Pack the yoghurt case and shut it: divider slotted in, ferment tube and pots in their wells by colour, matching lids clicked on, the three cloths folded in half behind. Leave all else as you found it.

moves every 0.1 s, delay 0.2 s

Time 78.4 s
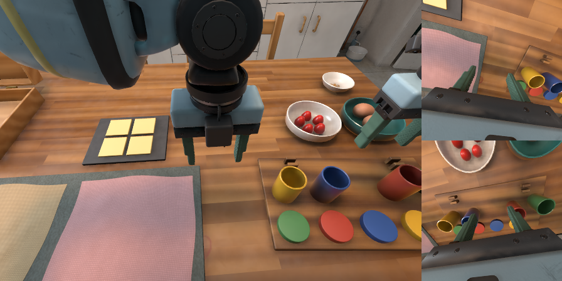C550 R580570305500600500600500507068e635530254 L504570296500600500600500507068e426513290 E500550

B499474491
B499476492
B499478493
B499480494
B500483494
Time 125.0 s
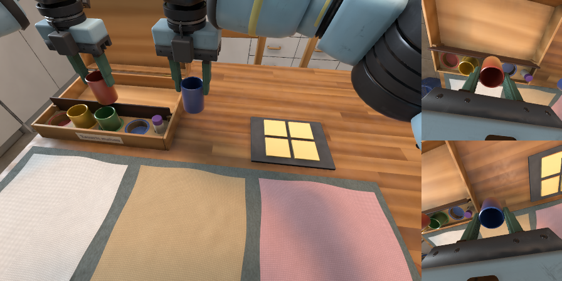C550 R492565338500600500598500481049e551521292 L437567348500600500598500481048e395526283 E500550

B501525508
B501524508
B501522507
B501520506
B501518505
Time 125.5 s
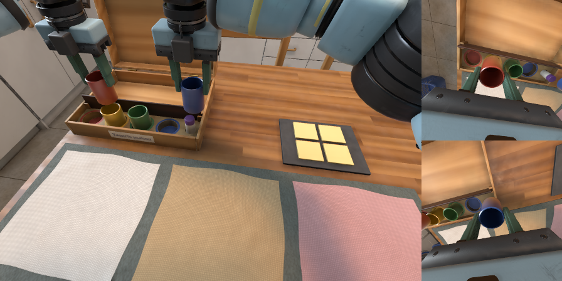C550 R492565338500600500598500481049e551521292 L437567348500600500598500481048e396526283 E500550

B500516505
B500513505
B501511504
B501510503
B500508502
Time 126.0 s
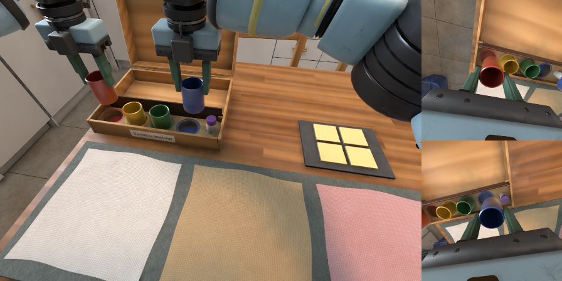C550 R492565338500600500598500481049e552521292 L437567348500600500598500481048e397526283 E500550

B500505501
hold
hold
hold
hold
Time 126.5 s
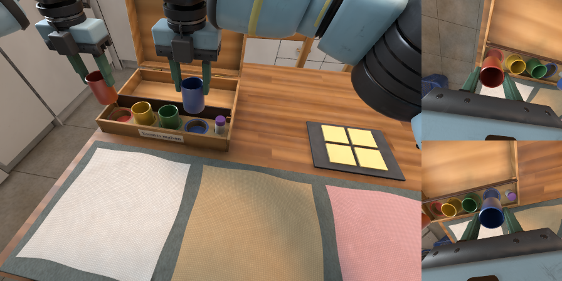C550 R492565338500600500598500481049e553521292 L437567348500600500598500481048e397526283 E500550

hold
R501504501 L503503501
R501509502 L505507501500501500500
R501514502 L506511502
R501516502500501500500 L506513502500501500500
R501517501 L504514501500501500500
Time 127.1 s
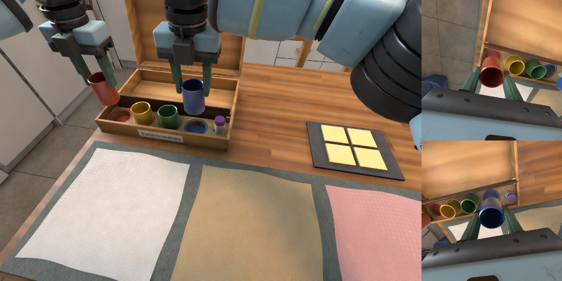C550 R492567338500600500598500481049e553523292 L438569348500600500598500480048e398528284 E500550

R500517500 L501516500
R500518500 L499517499
R500517500 L499515500
R500513500 L500512500
R500508500 L500508500
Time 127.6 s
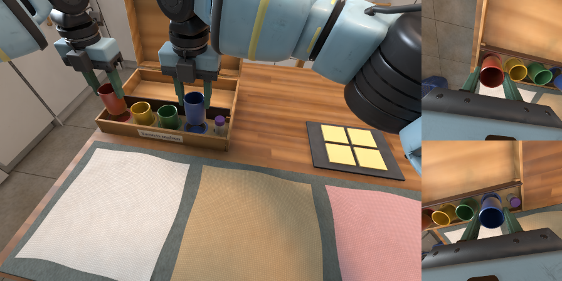C550 R492577339500600500598500480049e555529293 L440578349500600500598500479048e398532284 E500550

R500503500 L500503500
hold
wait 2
R499501499 L500501499
R498502498 L500502499
R498503499 L500503499
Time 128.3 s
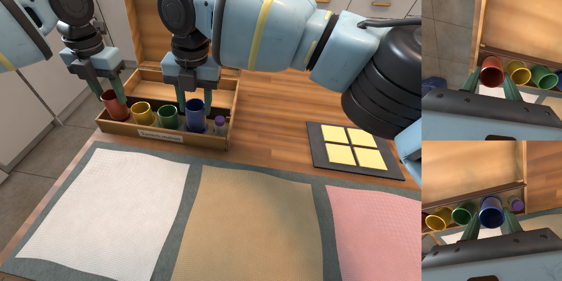C550 R492580338500600500598500480049e555530294 L440581349500600500598500479048e397533284 E500550

R499504500 L500504500
R500506500 L500505500
R500506500 L500506500
R501505500 L500505500
R500505500 L500505500
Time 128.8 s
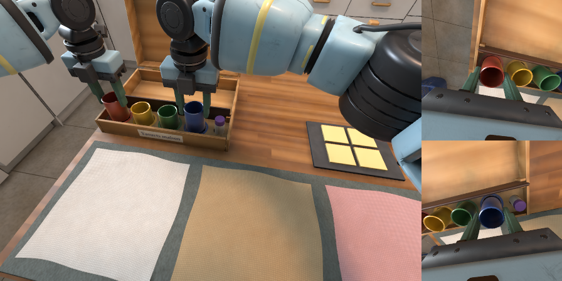C550 R491582338500600500598500481049e555531294 L440582349500600500598500479048e397534284 E500550

R500505500 L500505500
R500505500 L500505500
R500505500e500498500 L500505500
R500505499e501499500 L500505500
R500504499 L500505500
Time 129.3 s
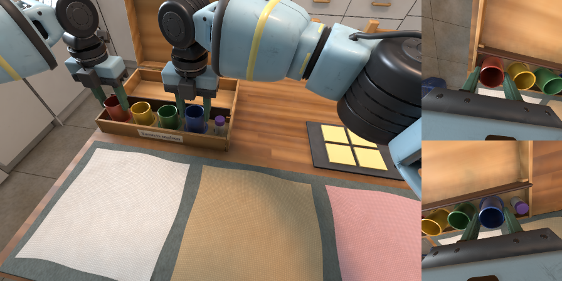C550 R492585338500600500598500480049e555533294 L440585349500600500598500479048e397536284 E500550

R500504500 L500504500
R500503500 L500503500
R500503500 L500503500e500497500
R500500500 L500500500e500500500
hold
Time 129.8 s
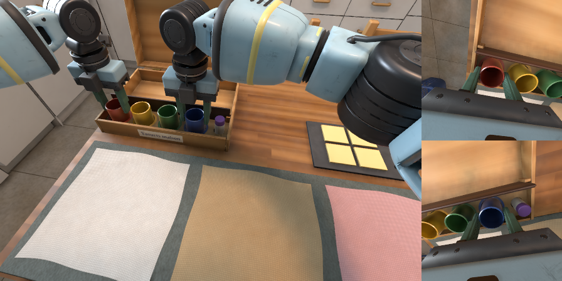C550 R492588338500600500598500480049e555534294 L440588349500600500598500479048e397536284 E500550

hold
hold
hold
hold
R500500500500500500512 L500500500500500500514
hold
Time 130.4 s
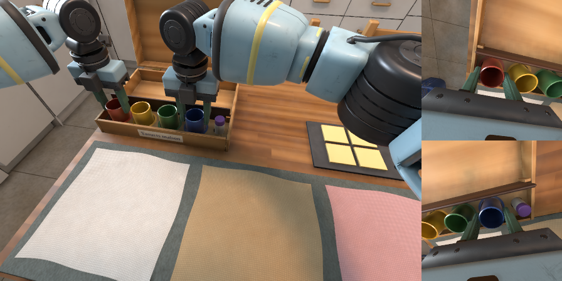C550 R492587338500600500598500480049e555533294 L440588349500600500598500479048e397537284 E500550

hold
hold
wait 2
R500488500 L500488500
R501475500500500500504 L500475500500500500503
R502464499 L501464498
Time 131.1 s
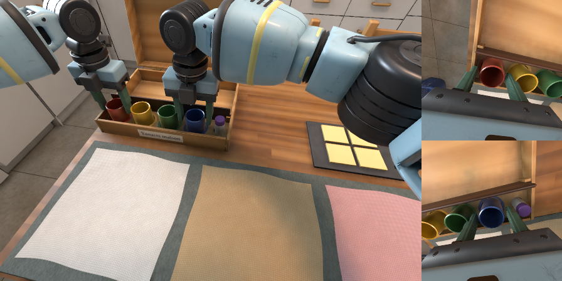C550 R492586338500600500598500480061e555532294 L440586348500600500598500479062e397536284 E500550

R505461497500499500505 L504461495
R514470491500498500500 L512471487500498500500
R524484484500497500500e534489500 L520484478499496500500
R533495479499496500500e544494500 L526495470499494500500e496494497
R538500475499495500500 L530500466500494500503
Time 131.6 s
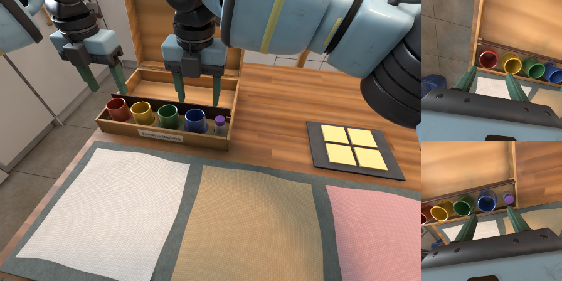C550 R498570334500600501599500483066e563524293 L445570343500600500598500483065e397530283 E500550

R540502473499495500500 L531503464500494500500
R540503473499495500503 L532504464499494500500
R540504474499495500500 L534505466499494500500
R540504475499495500500e544501486 L536506469499495500500
R542504477499496500500 L537507471499496500500
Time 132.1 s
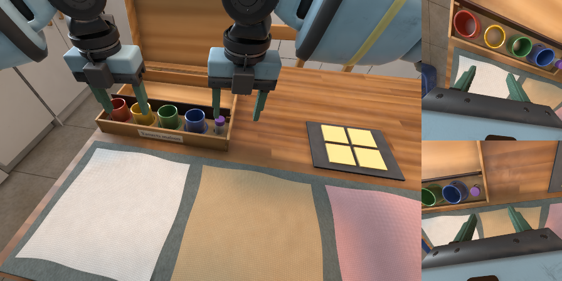C550 R519570320500600500600500493069e589526290 L462571324500600501600500494068e397529283 E500550

R543505479500496500500 L538508473499497500500e520498510
R544506481500496500500 L539508474499497500500
R544506482499496499500 L539508474500497500500
R544505482499496499500 L539508473500497500500
R543505482499497500500 L538508474500497500500
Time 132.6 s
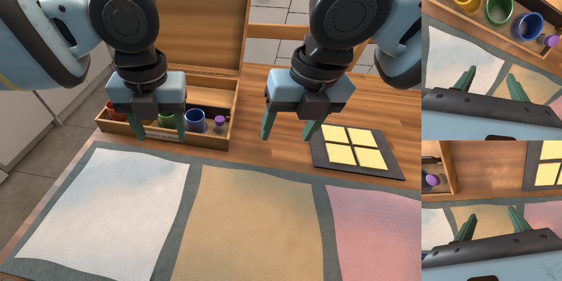C550 R542573309500600500600500501069e613528278 L483575309500600500600500501068e408529289 E500550

R543505482500497500500e537504466 L538508474500497500500
R541506482500496500500 L537508475500497499500
R532504486 L529506480500497499500
R521503491499499499500 L518504487
R510501496499499499500 L508502494
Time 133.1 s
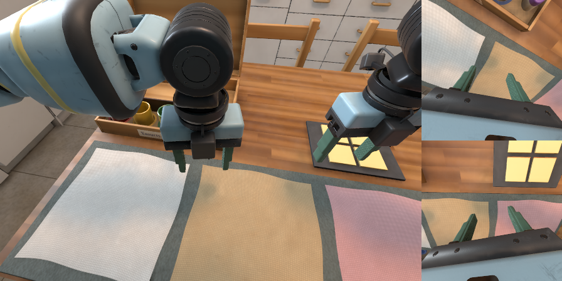C550 R564575300499600500600501507069e631532261 L502579295500600501600500507068e424530293 E500550

L502501499499500500500
L500500500
hold
hold
B500499500
B500497499
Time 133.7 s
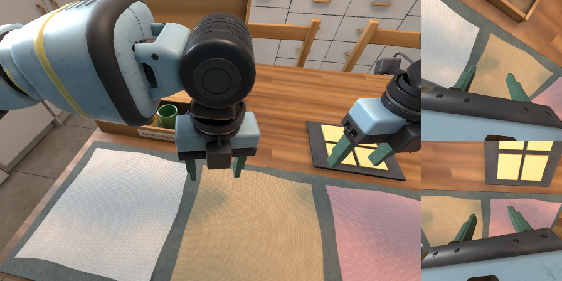C550 R567576298500600500600500508069e632532259 L504579294500600500600500507068e427530294 E500550

B499494498
B499492497
B498490497
B498488497
B498485496
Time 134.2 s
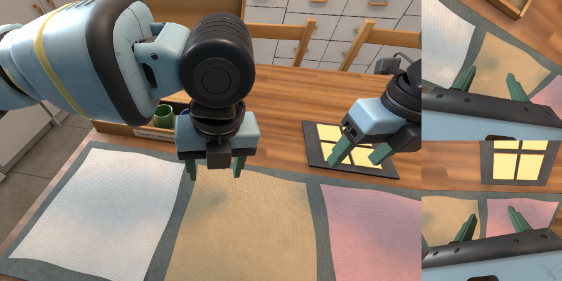C550 R567576298500600500600500507069e632532259 L504579294500600500600500507068e427530293 E500550

B498483495
B497482494
B497480493
B497478493
B497476493
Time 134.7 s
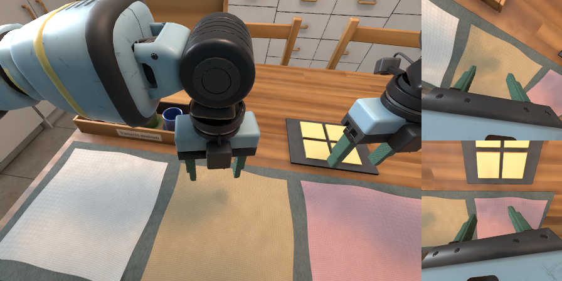C550 R567576298500600500600500507069e631532260 L504579294500600500600500507068e425530293 E500550

B496473492
B496472491
B496471491
B495469491
B495467490
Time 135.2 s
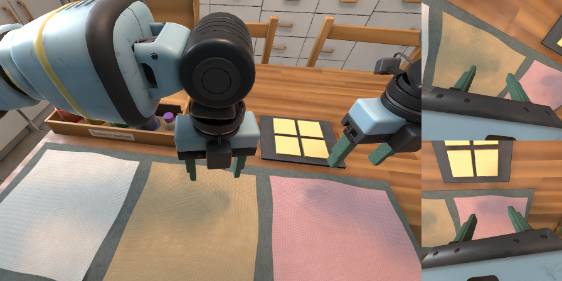C550 R567576298500600500600500507069e632532259 L504579294500600500600500507068e426530294 E500550

B495466489
B495465489
B495464489
B495463489
B494463489
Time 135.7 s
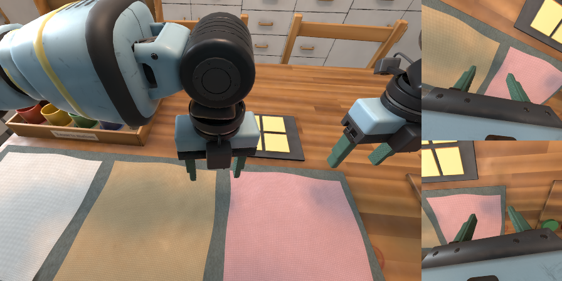C550 R567576298500600500600500507069e632532259 L504579294500600500600500507068e427530293 E500550

B494462488
B494461488
B494461488
B494460488
B494460488
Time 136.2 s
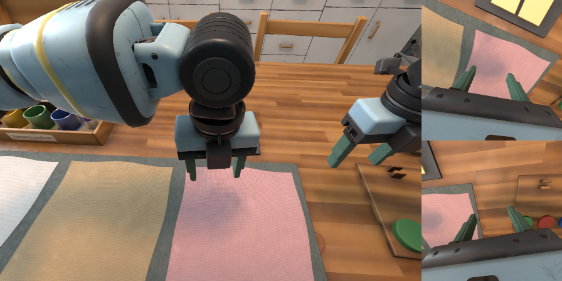C550 R567576298500600500600500507069e632532259 L504579294500600500600500507068e426530293 E500550

B494460488
B494459487
B494459487
B494460488
B494462488
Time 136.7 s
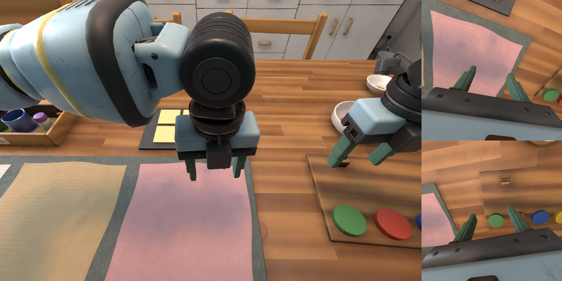C550 R567576298500600500600500507069e632532259 L504579294500600500600500507068e426530294 E500550

B495462488
B495462489
B495463489
B494464489
B494465489
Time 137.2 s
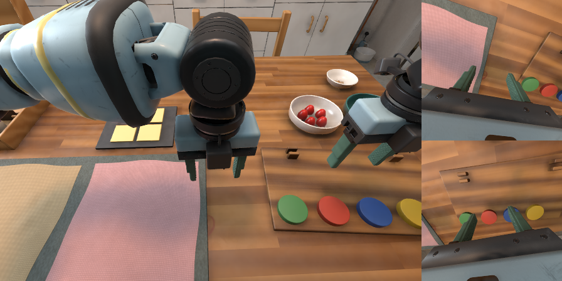C550 R567576298500600500600500507069e632532259 L504579294500600500600500507068e426530293 E500550

B495466490
B496468490
B496469490
B496471491
B496472492
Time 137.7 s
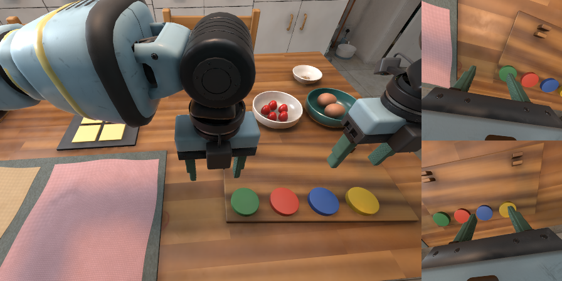C550 R567576298500600500600500508069e632532259 L504579294500600500600500507068e426530293 E500550

B496473492
B496475492
B496477493
B497479494
B497481494
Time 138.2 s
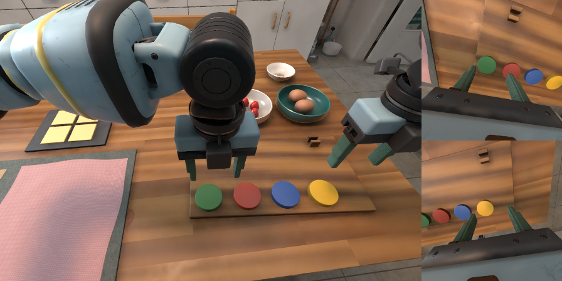C550 R567576298500600500600500508069e632532259 L504579294500600500600500507068e426530293 E500550

B498484494
B498486495
B498487496
B498489497
B499492498
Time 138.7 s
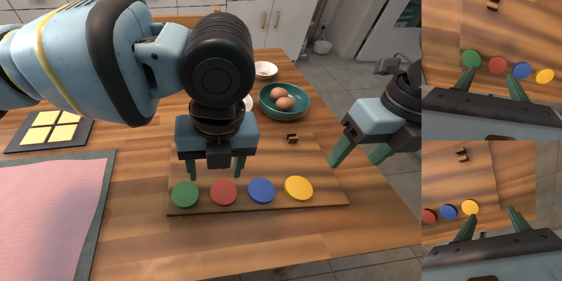C550 R567576298500600500600500507069e632532259 L504579294500600500600500507068e427530293 E500550

B500494499
hold
B500499499
hold
hold
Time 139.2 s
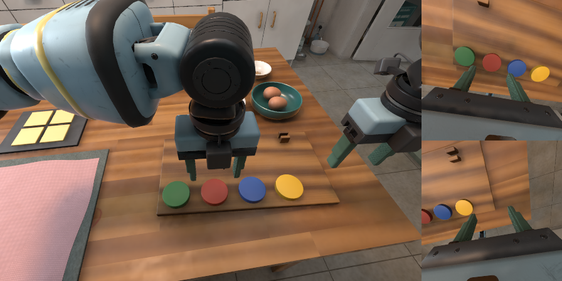C550 R567576298500600500600500507069e632532259 L504579294500600500600500507068e426530293 E500550

hold
L500505500
L500511500
L500516500
L500519500500501500500
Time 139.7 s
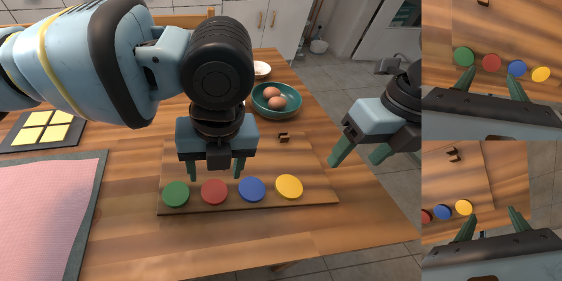C550 R567576298500600500600500507069e632532259 L504582294500600500600500507068e426532294 E500550

L500521500
L500521500
L500521500
L500520500
L500515500
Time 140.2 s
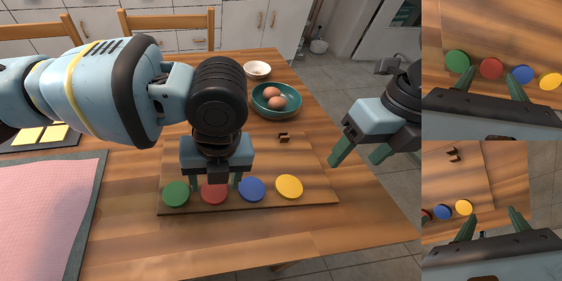C550 R567576298500600500600500507069e632532259 L504593294500600499600500506068e426538294 E500550

L500510500
hold
L500501500
hold
hold
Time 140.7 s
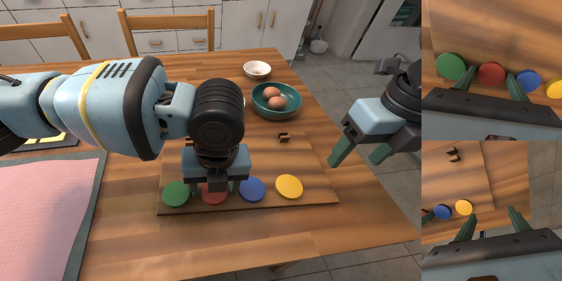C550 R567576298500600500600500507069e632532259 L504597294500600500600500506068e426541294 E500550

L500500500501500500460
L500500500501500500460
L500500500500500500460
L500500500500500500490
L500500500500500500490
L500500500500500500490
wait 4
L500487500e500490500
L498474501e498483500
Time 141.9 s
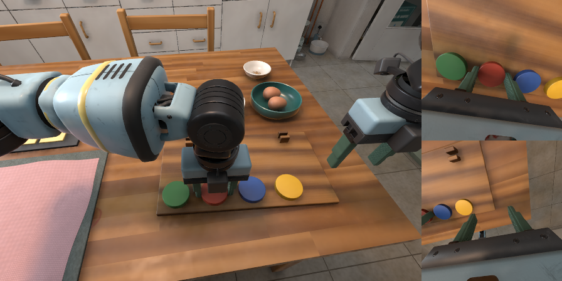C550 R567576298500600500600500507069e632532259 L504597294500600500600500506056e426541294 E500550

L492468506500501500500e491481498
L484471513499502500500
L473478522500503500500
R499501500 L465487528500504500500
R491502499 L461490531500505500500
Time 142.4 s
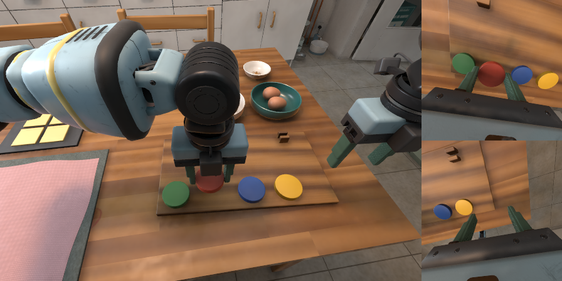C550 R567576299500600500600500507069e632532259 L499585298500600500600500504056e420533293 E500550

R483504499 L461491532500505500500
R475506498 L461492532500504500500
R470507498 L462492531500504500500e476497490
R467507497 L461491531500505500500e479494490
R467507497 L461490531500505500500
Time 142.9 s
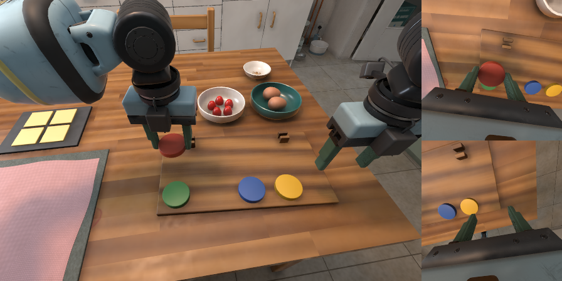C550 R558578298500600500600500508069e626533267 L478579315500600500600500496055e404533287 E500550

R467507498 L461490531501504500500
R467508498 L461492531501504501500
R467508498 L461491532500504501500
R468508497e475499518 L462491531500504500500
R467508497 L462491531501505500500
